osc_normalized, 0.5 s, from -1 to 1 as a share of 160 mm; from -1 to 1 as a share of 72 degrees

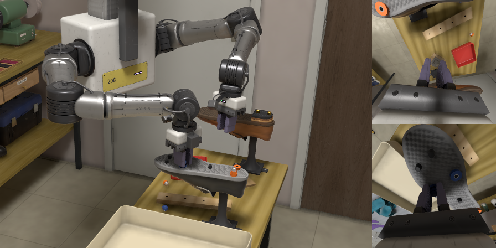R 575 -197 221, 0 0 -100, 6 100 0, 15. L 574 -10 270, 0 -9 -100, -100 0 0, 18. Base. Camera 1586 -1257 1004, -63 66 -42, 72 70 3

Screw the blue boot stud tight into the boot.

[0.000, 0.001, 0.006, 0.001, 0.003, -0.829, 1.00, 0.000, 0.000, 0.000, 0.000, 0.000, 0.000, 0.61, 0.000, 0.000, 0.000]
